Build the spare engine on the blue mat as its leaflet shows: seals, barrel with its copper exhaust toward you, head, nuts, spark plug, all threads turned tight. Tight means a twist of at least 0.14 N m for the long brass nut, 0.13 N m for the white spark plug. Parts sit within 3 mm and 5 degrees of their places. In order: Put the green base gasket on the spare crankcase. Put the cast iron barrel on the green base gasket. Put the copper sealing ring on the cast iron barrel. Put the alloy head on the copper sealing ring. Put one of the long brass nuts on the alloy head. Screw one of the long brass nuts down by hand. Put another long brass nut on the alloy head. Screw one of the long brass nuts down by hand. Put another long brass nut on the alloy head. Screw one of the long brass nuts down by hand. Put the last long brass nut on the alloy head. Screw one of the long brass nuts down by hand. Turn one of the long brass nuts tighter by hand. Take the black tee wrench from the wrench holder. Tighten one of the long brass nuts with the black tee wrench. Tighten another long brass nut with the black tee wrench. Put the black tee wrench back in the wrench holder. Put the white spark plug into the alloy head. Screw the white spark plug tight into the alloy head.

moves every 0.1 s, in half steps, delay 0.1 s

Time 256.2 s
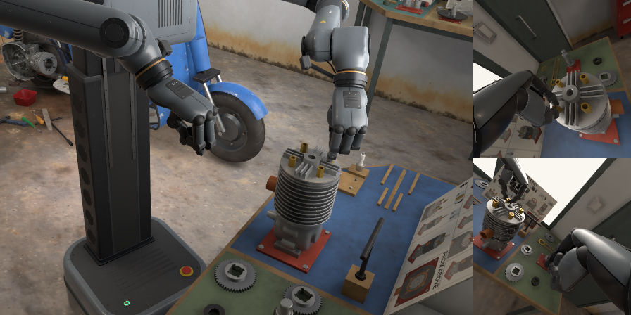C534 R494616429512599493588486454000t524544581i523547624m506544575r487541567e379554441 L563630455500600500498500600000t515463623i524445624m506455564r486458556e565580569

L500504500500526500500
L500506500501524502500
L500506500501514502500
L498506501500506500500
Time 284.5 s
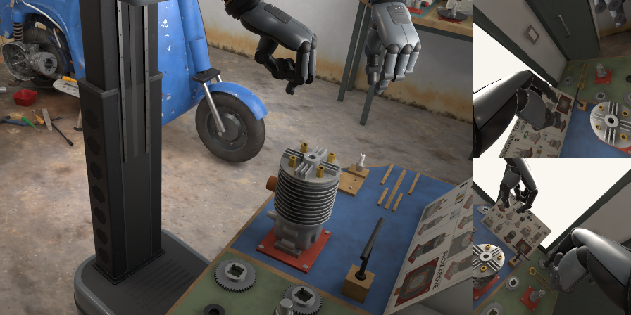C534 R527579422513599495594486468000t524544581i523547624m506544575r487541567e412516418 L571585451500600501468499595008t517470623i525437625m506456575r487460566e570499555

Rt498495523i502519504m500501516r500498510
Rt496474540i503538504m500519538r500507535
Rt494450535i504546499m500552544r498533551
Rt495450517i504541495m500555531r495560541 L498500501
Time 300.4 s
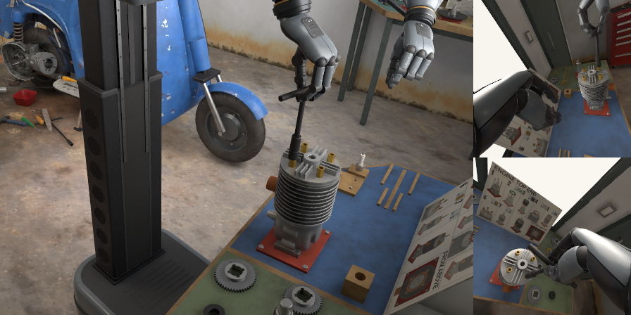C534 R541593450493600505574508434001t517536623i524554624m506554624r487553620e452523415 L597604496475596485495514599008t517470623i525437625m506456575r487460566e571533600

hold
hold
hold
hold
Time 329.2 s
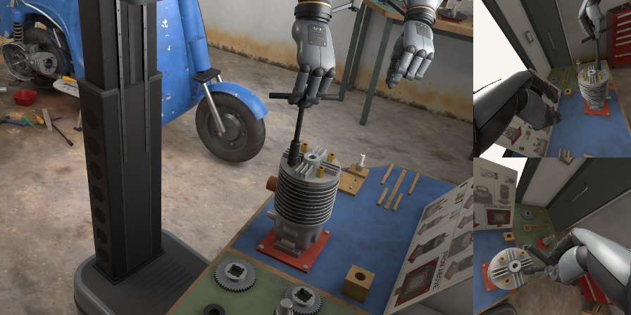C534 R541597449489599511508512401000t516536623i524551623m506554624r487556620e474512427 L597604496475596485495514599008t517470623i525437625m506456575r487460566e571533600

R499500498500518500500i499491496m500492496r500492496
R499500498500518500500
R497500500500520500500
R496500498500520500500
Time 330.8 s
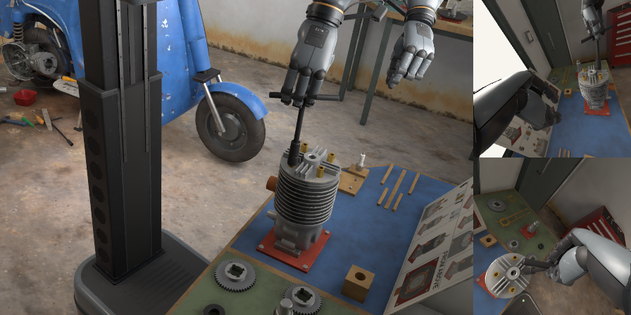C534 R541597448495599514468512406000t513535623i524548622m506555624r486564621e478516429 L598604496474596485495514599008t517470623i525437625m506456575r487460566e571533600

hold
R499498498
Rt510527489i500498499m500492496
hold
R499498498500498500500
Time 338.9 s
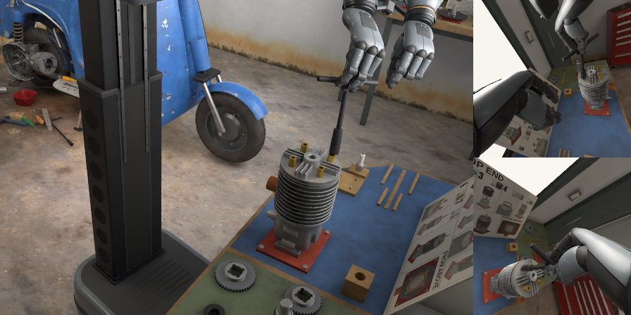C534 R564595465474595484525490404000t517538623i524551624m506554624r487556620e499517455 L597604495475596485495514599008t517470623i525437625m506456575r487460566e571533600

hold
hold
hold
R499494498
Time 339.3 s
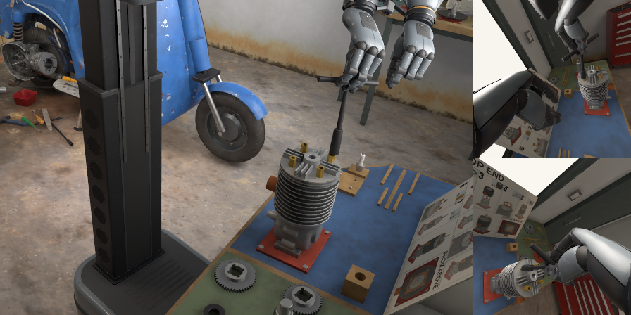C534 R565595465474595484525490404000t517538623i524551624m506554624r487556620e499517455 L598604496474596485495514599008t517470623i525437625m506456575r487460566e571533600

R497492500
R496494501
R495496504
hold
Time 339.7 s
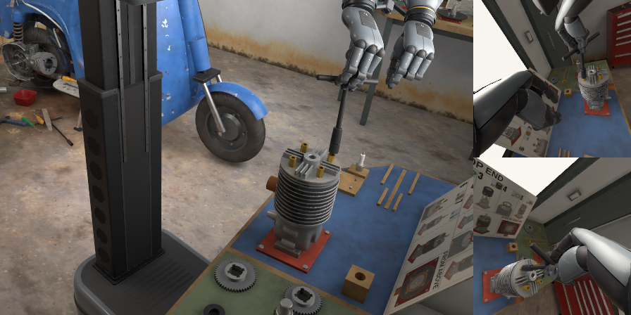C534 R564594465474595484525490404000t517538623i524551624m506554624r487556620e499517455 L597604495474596485495514599008t517470623i525437625m506456575r487460566e571533600

hold
hold
R497502500
R497504500
hold
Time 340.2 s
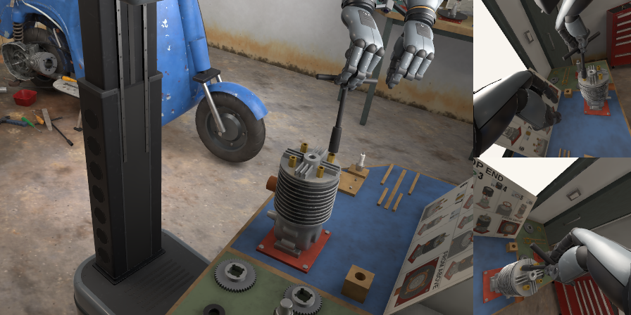C534 R564594465474595484525491404000t517538623i524551624m506554624r487556620e499517455 L597604496474596485495514599008t517470623i525437625m506456575r487460566e571533600

R500500500
hold
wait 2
R497498500
R495498496499500498500
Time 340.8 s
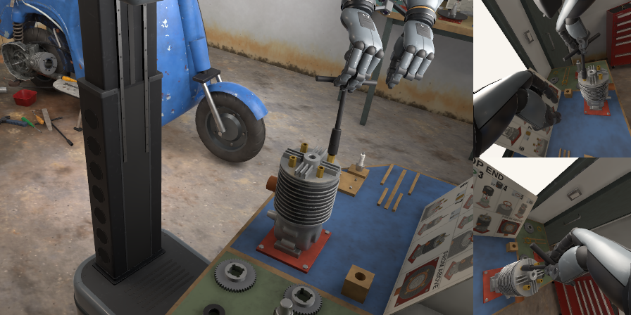C534 R564595465474595484525491404000t517538623i524551624m506554624r487556620e499517455 L598604496474596485495514599008t517470623i525437625m506456575r487460566e571533600

R495498494
R495498494499500498500
R497498492
R498498494
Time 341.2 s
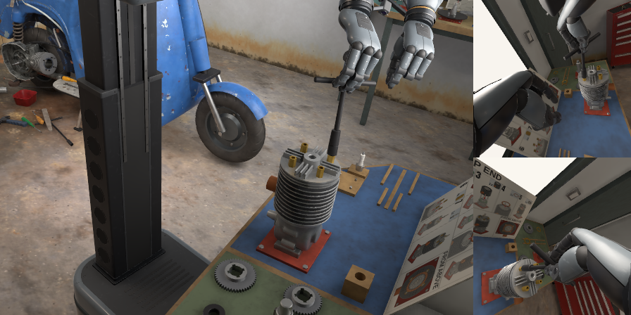C534 R563595464475595483525490404000t517538623i524551624m506554624r487556620e498516453 L597604496475596485495514599008t517470623i525437625m506456575r487460566e571533600

R498498494503500500500
R497496490506500498500
R498496487509500498500
R498496487509500498500
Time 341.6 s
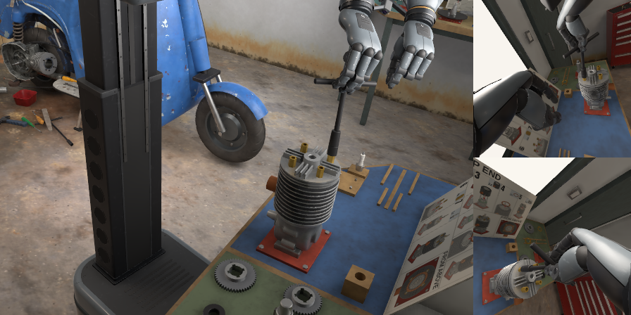C534 R563594462476596487525494403000t517537623i524551624m506554624r487556620e497516450 L598604496474596485495514599008t517470623i525437625m506456575r487460566e571533600

R498496487509500498500
R496496488509500498500
R498496487509502498500
R498498487509502498500
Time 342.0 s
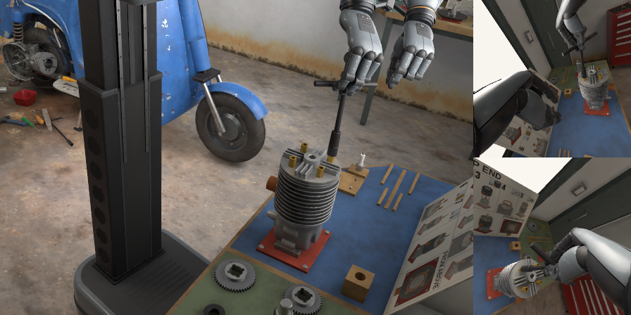C534 R562594459477597494525500403000t517537623i524551624m506554624r487556620e494516446 L597604496474596485495514599008t517470623i525437625m506456575r487460566e571533600

R498498487509500498500
R498498487507500500500
R498498487507500500500
R498500487510500500500
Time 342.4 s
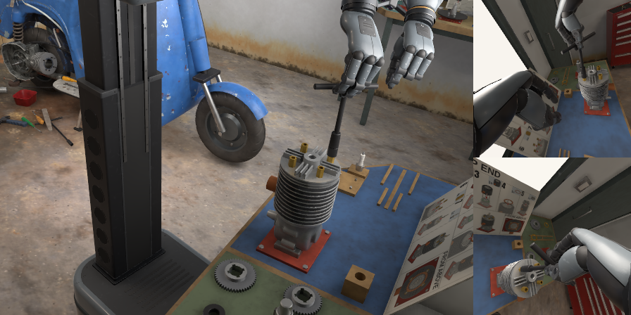C534 R562594457478597501525506403000t517537623i524551624m506554624r487556620e491516442 L597604496474596485495514599008t517470623i525437625m506456575r487460566e571533600

R499500488512500499500
R499500488509500498500
R498502491506500498500t500526489m500487492
R499506496504500499500
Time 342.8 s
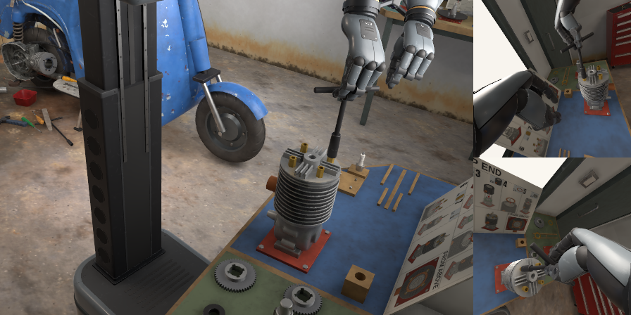C534 R562595455479597508525513404000t517537623i524551624m506554624r487556620e489517439 L597604495475596485495514599008t517470623i525437625m506456575r487460566e571533600

R499506496503500500500
R499506498
R500506500502500499500
R500506500
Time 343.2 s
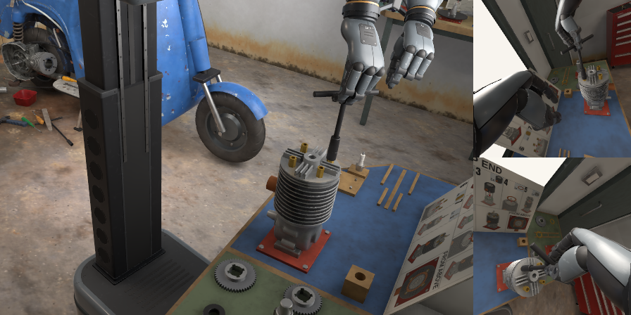C534 R562597454479597510525515404000t517537623i524551624m506553624r487556620e488518438 L598604496474596485495514599008t517470623i525437625m506456575r487460566e571533600

hold
hold
R498500501
hold
R500498500498504501500
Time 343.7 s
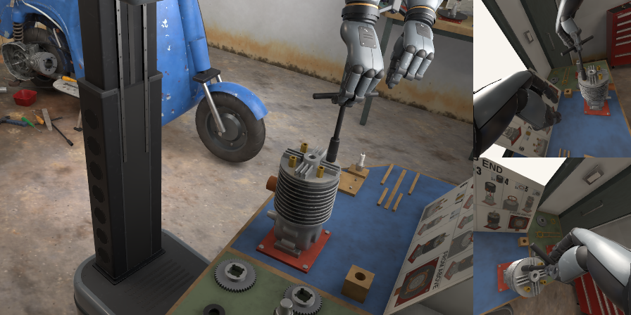C534 R562597454479597510525515404000t517537623i524551624m506553624r487556620e488519438 L597604496475596485495514599008t517470623i525437625m506456575r487460566e571533600

R500498500497514500500
R500498503497522500500
R498498501498526501500
R499498498498528501500
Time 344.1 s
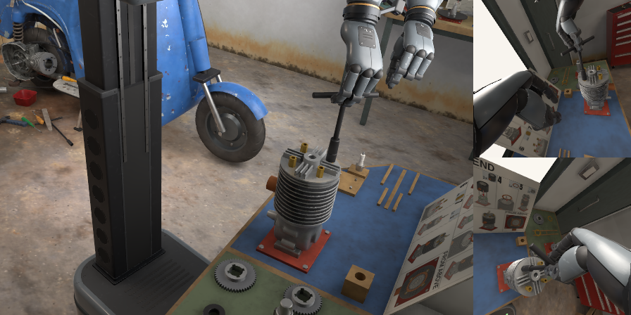C534 R562597455480597511513514402000t516537623i524550624m506553624r487557620e490520440 L597604496475596485495514599008t517470623i525437625m506456575r487460566e571533600

R498500497498526501500
R499498498500498500500
Rt502527488i500492496
hold
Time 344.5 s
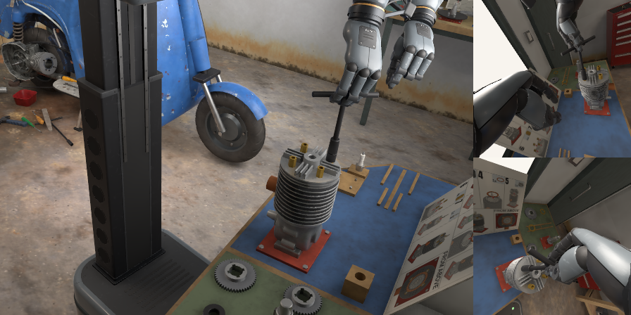C534 R562597454480597512507514401000t515537623i524549624m506554624r486558620e491520441 L598604496474596485495514599008t517470623i525437625m506456575r487460566e571533600

hold
R500498500500502500500
hold
R497498500500504500500
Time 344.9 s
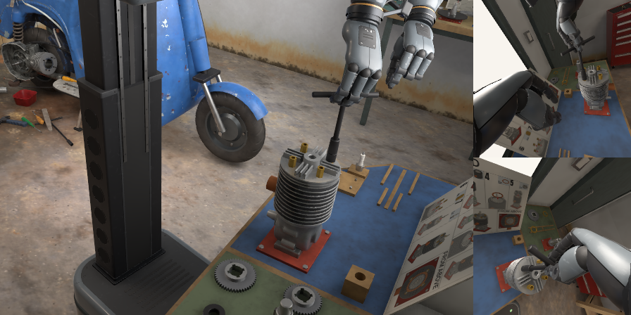C534 R562597455480597512507514401000t516537623i524550623m506554624r486558620e491520441 L598604496474596485495514599008t517470623i525437625m506456575r487460566e571533600

R497498500500508500500
R499498498500510500500
R499498498500510500500
R499498498500510500500
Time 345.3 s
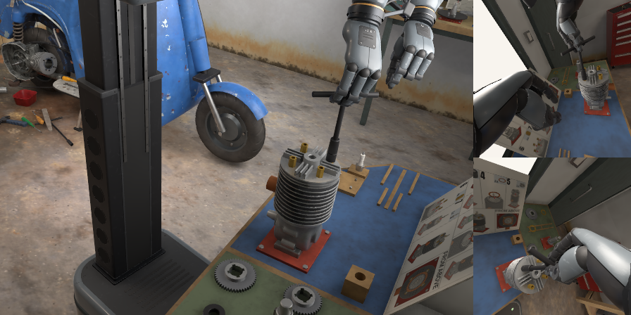C534 R562597455481597513502514401000t515537623i524550623m506554624r486559620e491520441 L598604496474596485495514599008t517470623i525437625m506456575r487460566e571533600

R499498498500510500500t503527488m500487493
R497498500500508500500
R497498500
hold
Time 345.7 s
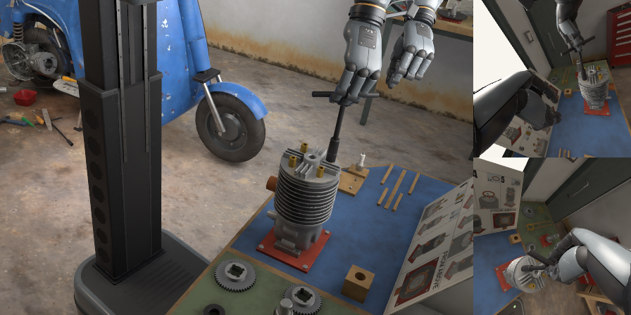C534 R562597454481597514497514401000t515536623i524549623m506554624r486560621e492521442 L598604496474596485495514599008t517470623i525437625m506456575r487460566e571533600

Rt504528488i500493497
hold
R497498500502492499500
R498498501502476499500
R498498501500468500500
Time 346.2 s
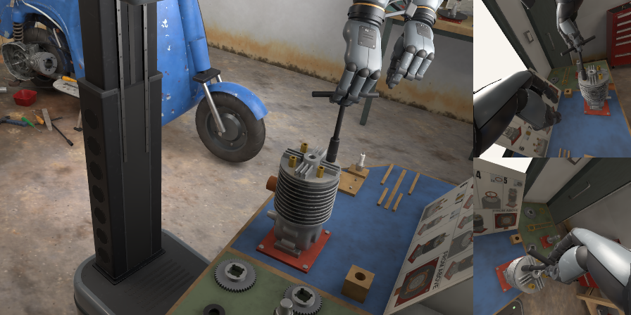C534 R562597455481597513506514401000t516537623i524550623m506554624r486558620e491520441 L598604496474596485495514599008t517470623i525437625m506456575r487460566e571533600

R498498501499466498500
R498494501499476498500
R498490501500490500500
R500484500t502526488i499490496r500494497
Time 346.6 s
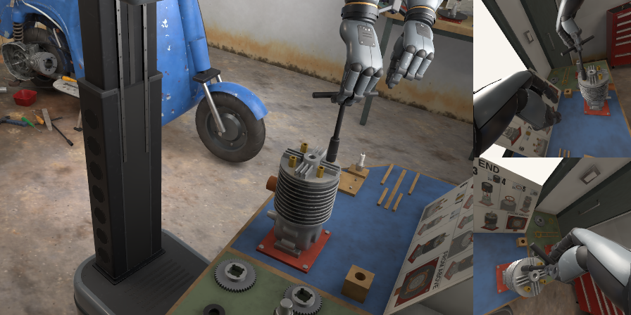C534 R562596455479597509523513404000t517538623i524551624m506554624r487557620e489518439 L597604495474596485495514599008t517470623i525437625m506456575r487460566e571533600

R500480500
R500478500
R499478498
R496482495501496502500
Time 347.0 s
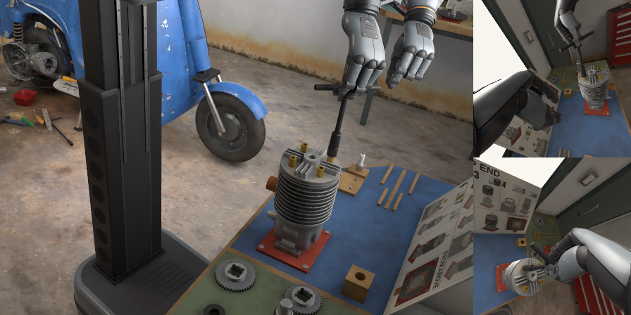C534 R562592454479597509523513404000t518538623i524552624m506554624r487555619e488516439 L598604496474596485495514599008t517470623i525437625m506456575r487460566e571533600

R494490492501488502500
R491494492500482500500i499489495m500487492r500497499
R488492494496478498500
R485492496493476498500
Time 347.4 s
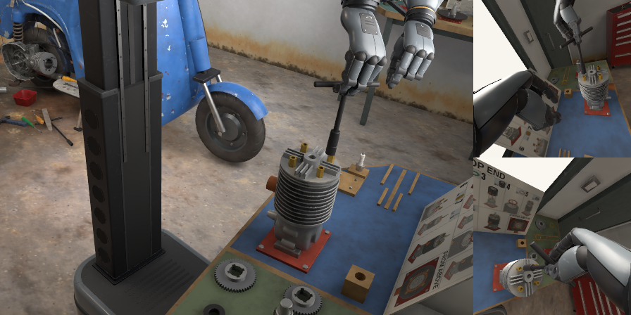C534 R560591453478597505535513407000t518538623i524551624m506554624r487555619e485514436 L598604495474596485495514599008t517470623i525437625m506456575r487460566e571533600

R482494499490474497500
R481496502488472497500
R480500503486470498500
R480502503486472498500
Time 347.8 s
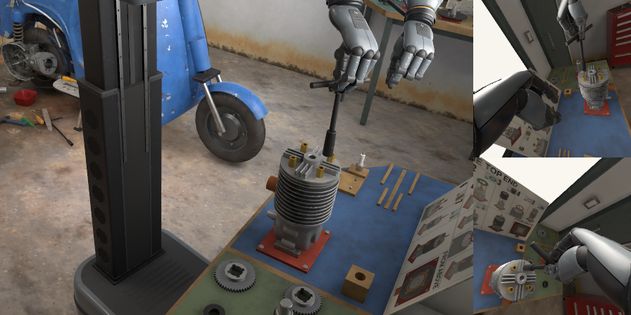C534 R556590452480598492554504416000t518538623i524551624m506553624r487555619e481510433 L597604496474596485495514599008t517470623i525437625m506456575r487460566e571533600

R481506504484472499500
R481508504484474499500
R482510506486476501500
R485510506487480500500
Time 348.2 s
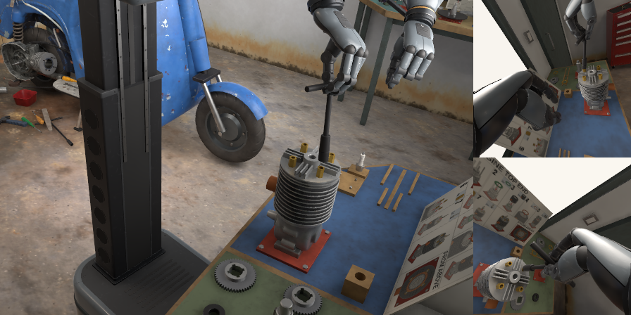C534 R552592452483596477570495429000t518538623i524551624m506553624r487555619e479507433 L597604496474596485495514599008t517470623i525437625m506456575r487460566e571533600

R485510506487484500500
R491506504492490499500
R496500501497496500500
Rt500526488
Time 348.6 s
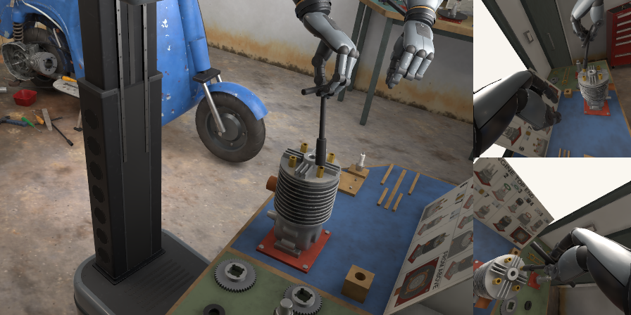C534 R550594453486594470576491435000t518538623i524551624m506553624r487555619e479506433 L597604496474596485495514599008t517470623i525437625m506456575r487460566e571533600

hold
hold
R498500501501496502500
R498500501501488502500
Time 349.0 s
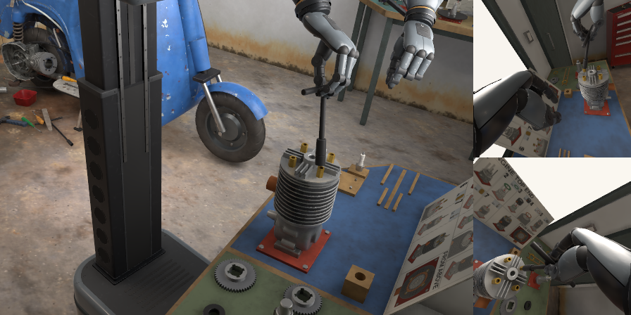C534 R550594453485594470576492436000t517538623i524551624m506553624r487555619e478506433 L597604496474596485495514599008t517470623i525437625m506456575r487460566e571533600

R497500500503490500500
R497502500
R498502501500498500500
R501502502
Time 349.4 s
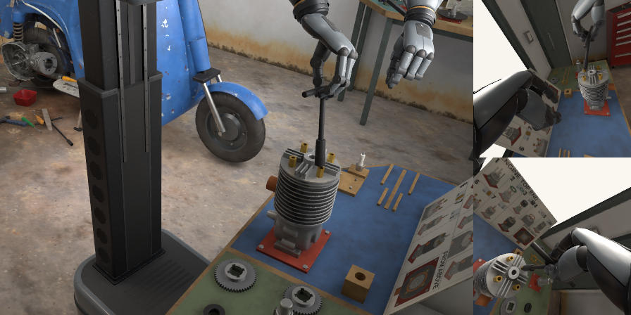C534 R550595453487595471580493440000t517538623i524551624m506553624r487555619e477506432 L597604495475596485495514599008t517470623i525437625m506456575r487460566e571533600

R501500502
hold
hold
hold
R498498497
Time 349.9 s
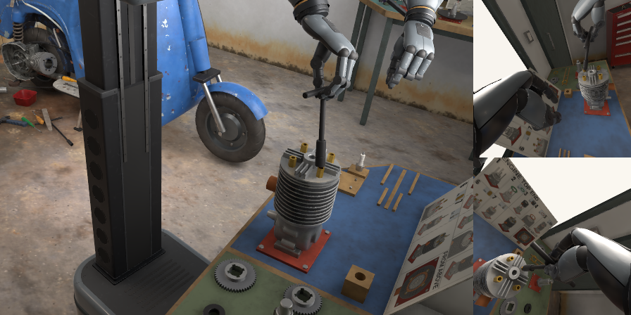C534 R550595453487595471580493440000t517538623i524551624m506553624r487555619e477506432 L598604496474596485495514599008t517470623i525437625m506456575r487460566e571533600

R498498494
R500498493500498500500
R502498493
R502498493
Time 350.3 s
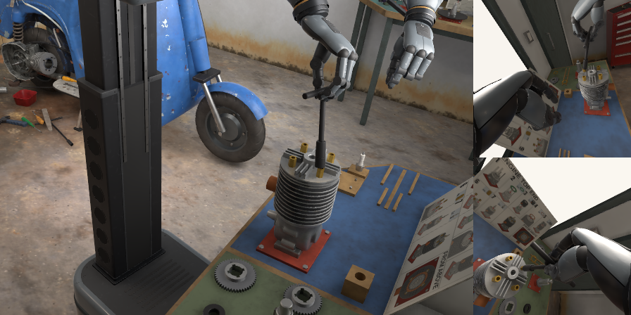C534 R550595452487595470580493441000t517538623i524551624m506553624r487556619e476506431 L597604496474596485495514599008t517470623i525437625m506456575r487460566e571533600

R502498496
R501498494503500500500
R503496490504500502500
R503496488507500502500
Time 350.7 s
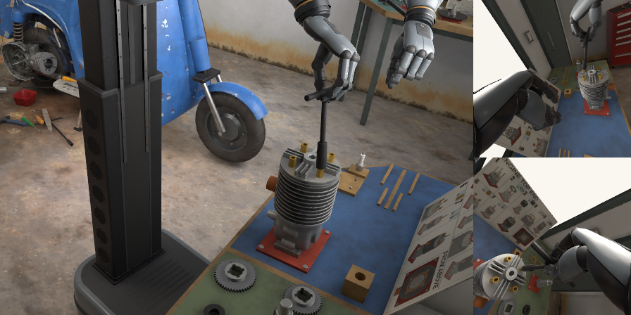C534 R551595450486595472580494441000t517538623i524551624m506553624r487556620e475506430 L597604496474596485495514599008t517470623i525437625m506456575r487460566e571533600

R503496488508500504500
R503496488508500504500
R504496489507500502500
R504496489508500501500
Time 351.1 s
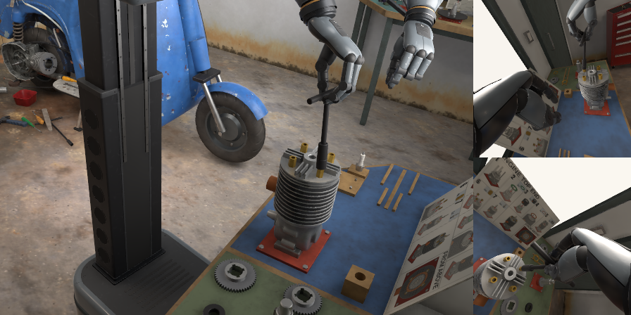C534 R551594448484596478580500440000t517538623i524551624m506554624r487556620e473507428 L597604496475596485495514599008t517470623i525437625m506456575r487460566e571533600

R503498488510500503500
R503498488508500504500t499526488m500487493r500496498
R503498488507500502500
R505498486507500502500
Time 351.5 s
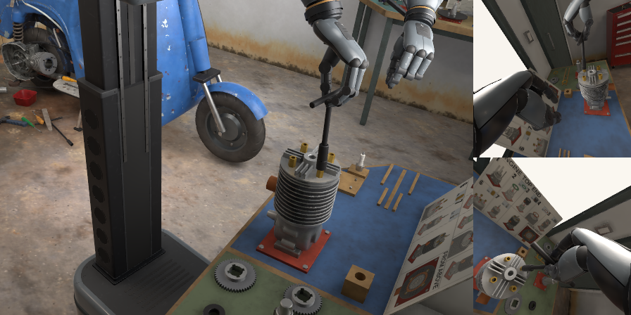C534 R552594445481597484580506441000t517538623i524551624m506554624r487556620e471509426 L597604496475596485495514599008t517470623i525437625m506456575r487460566e571533600

R504498489510500503500
R504498489510500503500
R503500488510500503500
R502502489507500502500
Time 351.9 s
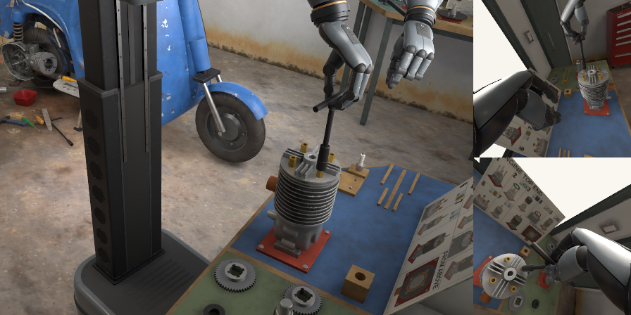C534 R553594443479597491580512441000t517538623i524551624m506554624r487556620e469511425 L597604496475596485495514599008t517470623i525437625m506456575r487460566e571533600

R502504493504500502500
R502506496504500502500
R500506500
R500506500
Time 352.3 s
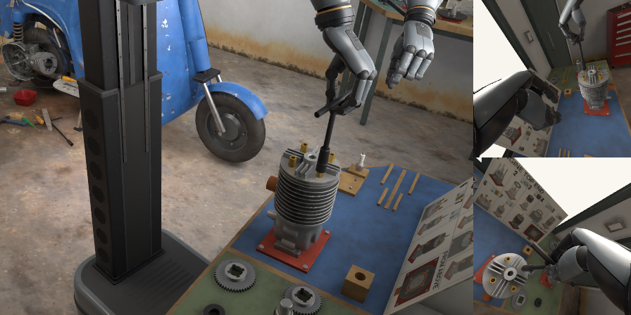C534 R554596442477597495580516442000t517538623i524551624m506554624r487556620e469512424 L597604496475596485495514599008t517470623i525437625m506456575r487460566e571533600

R500508500
R499506498
hold
hold
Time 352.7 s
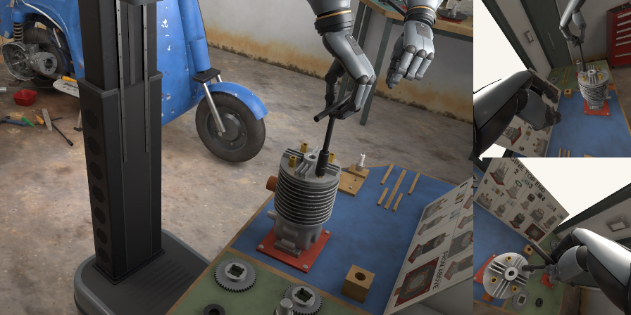C534 R554597442477597495580516442000t517538623i524551624m506554624r487556620e469513424 L597604496475596485495514599008t517470623i525437625m506456575r487460566e571533600

hold
R500498503500506500500
R501498504498514501500
R502498503497520502500
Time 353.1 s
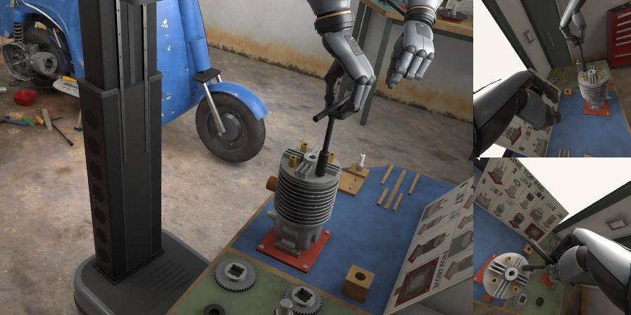C534 R554597442477597496577516438000t517538623i524551624m506554624r487556620e470513425 L597604495475596485495514599008t517470623i525437625m506456575r487460566e571533600

R502500503497526502500
R500500500498530501500
R499498498500532500500
R499498498500532500500
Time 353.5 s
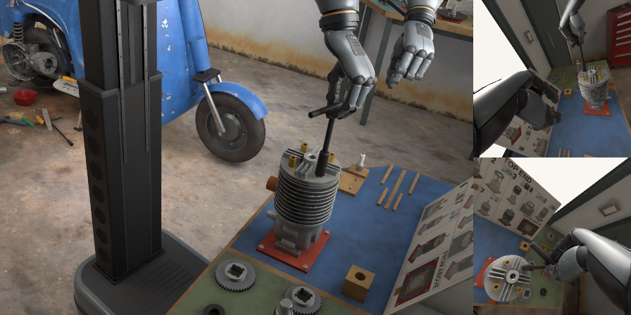C534 R554597442476597501561516422000t517538623i524551624m506554624r487556620e474513427 L598604496474596485495514599008t517470623i525437625m506456575r487460566e571533600

R500498497498532501500
R500498497498532501500
R500500500501532502500
R499500498501530502500
